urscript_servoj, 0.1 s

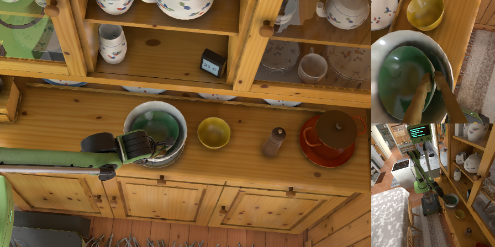R joints -22 16 134 12 69 -8, 641 309 100, 25 31 -92, 49 -86 -16, 3. Torso joints 315. Camera 687 -266 1727, 2 38 -92, 100 8 5
servoj([-0.3852, 0.2784, 2.3367, 0.2135, 1.2019, -0.1446])
rq_move(248)
set_torso([0.315])

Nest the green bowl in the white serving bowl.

servoj([-0.3847, 0.2822, 2.3437, 0.2184, 1.2025, -0.1449])
rq_move(255)
